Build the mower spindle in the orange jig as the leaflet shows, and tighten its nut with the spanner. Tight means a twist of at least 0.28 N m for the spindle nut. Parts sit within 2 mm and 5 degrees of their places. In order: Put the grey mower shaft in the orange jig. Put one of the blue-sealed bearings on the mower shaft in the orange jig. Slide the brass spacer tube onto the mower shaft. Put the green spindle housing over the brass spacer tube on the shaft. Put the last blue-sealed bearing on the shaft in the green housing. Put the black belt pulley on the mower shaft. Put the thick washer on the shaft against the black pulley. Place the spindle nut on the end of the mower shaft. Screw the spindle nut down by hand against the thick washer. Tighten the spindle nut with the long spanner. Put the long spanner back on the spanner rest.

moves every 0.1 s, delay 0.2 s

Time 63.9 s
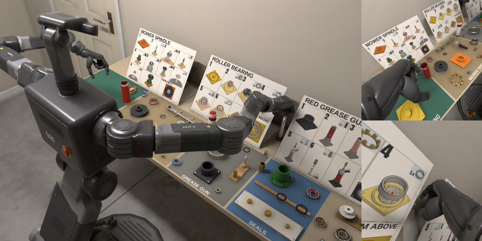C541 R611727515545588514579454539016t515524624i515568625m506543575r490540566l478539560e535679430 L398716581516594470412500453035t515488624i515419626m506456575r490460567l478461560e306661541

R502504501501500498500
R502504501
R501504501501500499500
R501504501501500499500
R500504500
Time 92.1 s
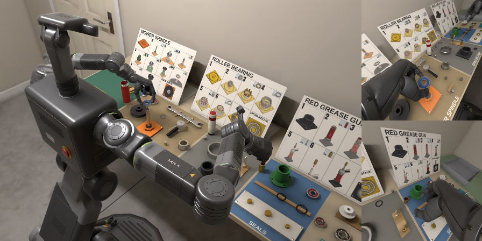C541 R570724454505593537599500487023t515521624i515573625m506543574r490540566l479539560e517671365 L459724536514590460405501469021t515479624i515430625m506455563r490458556l478458551e354692569

hold
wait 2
L499500501
L499501501
L499504501
L500507501499500501500
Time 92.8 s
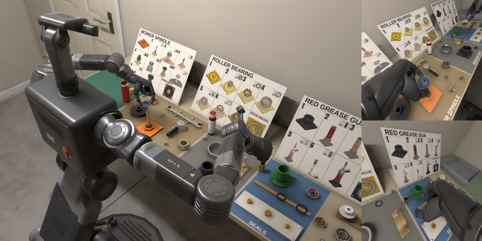C541 R570724454505593537599500487023t515521624i515573625m506543574r490540566l479539560e517671365 L458725536514590460405501469021t515479624i515430625m506455563r490458556l478458551e352692569

L500510501
L499513500500500500500
L499517500
L499521501
L499526501
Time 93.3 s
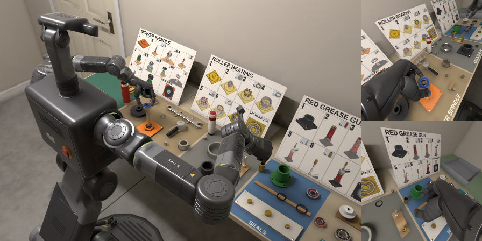C541 R570724454505593537599500487023t515521624i515573625m506543574r490540566l479539560e517671365 L458731536513590459405500469021t515479624i515430625m506455563r490458556l478458551e352695568

L499530501
L499532500
L499531500
L499528500
L499523501
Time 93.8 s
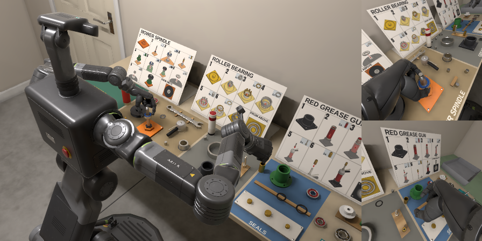C541 R570724454505593537599500487023t515521624i515573625m506543574r490540566l479539560e517671365 L458746536513590459405500469021t515479624i515430625m506455563r490458556l478458551e351701565

L499516501
L500510501
L500506500
L499503500
hold
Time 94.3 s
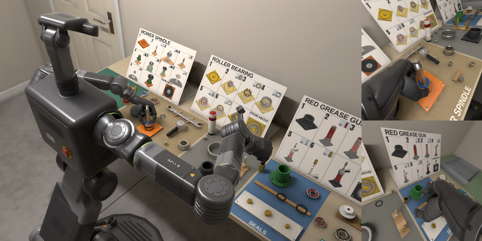C541 R570724454505593537599500487023t515521624i515573625m506543574r490540566l479539560e517671365 L458756536513590459405500469021t515479624i515430625m506455563r490458556l478458551e352705564

hold
R500502502 Lt502489498i501511498r500499500
R501505503500501500500 Lt501496499i500504499r500499500
R504511505500503500500 Lt500501500i500499500r500501500
R507516507500504500500 Li500499500r500501500
